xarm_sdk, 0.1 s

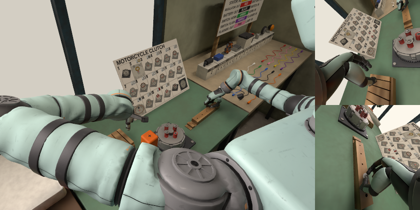R 527 -304 26, 0 0 -100, 39 92 0, 5, tips 14 26 89, 15 51 91, 6 37 54. L 470 169 151, 0 0 -100, -89 46 0, 28, tips 13 -19 104, 20 -59 106, 6 -59 105. Base. Camera -42 341 709, 66 -37 -65, -45 -89 6
right.set_servo_cartesian([526.9, -304.5, 26.2, -179.9, 0.0, 157.1])
right.set_gripper_position(54)
right.move_thumb(14.2, 26.2, 89.4)
right.move_index(15.4, 51.2, 90.9)
right.move_middle(5.7, 36.6, 53.9)
left.set_servo_cartesian([470.3, 168.6, 151.0, -179.8, 0.1, -117.4])
left.set_gripper_position(292)
left.move_thumb(12.7, -19.0, 104.2)
left.move_index(20.4, -59.3, 105.6)
left.move_middle(5.6, -59.5, 105.3)
base.move(0.0, 0.0, 0.0)

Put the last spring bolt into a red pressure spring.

right.set_servo_cartesian([525.2, -302.6, 39.7, -180.0, 0.0, 157.1])
right.set_gripper_position(0)
right.move_thumb(15.2, 28.9, 88.5)
right.move_index(15.9, 47.2, 88.8)
right.move_middle(5.7, 37.1, 53.3)
left.set_servo_cartesian([470.1, 168.3, 151.1, -179.8, 0.1, -117.4])
left.set_gripper_position(293)
left.move_thumb(12.9, -18.5, 104.2)
left.move_middle(5.6, -59.6, 105.4)
